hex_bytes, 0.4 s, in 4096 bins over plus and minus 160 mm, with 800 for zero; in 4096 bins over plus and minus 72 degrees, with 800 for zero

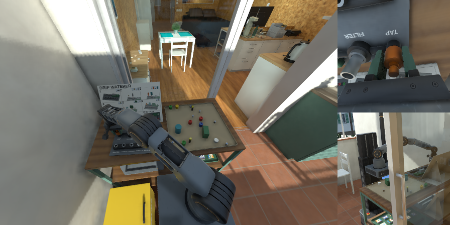R -342 640 424, 0 100 0, -99 0 -11, 33. Base. Head -7 47. Camera 693, 0 73 68, 100 0 0

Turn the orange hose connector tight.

8008018008067FECE3FDF800800800800800
